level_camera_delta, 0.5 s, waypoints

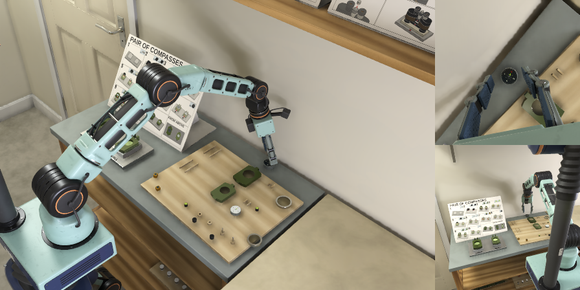R 204 1085 1225, 27 96 5, 18 0 -98, 63. Base. Camera 1147, 1 65 76, 100 -2 0

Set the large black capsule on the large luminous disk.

R499505500500501500500 B500500500
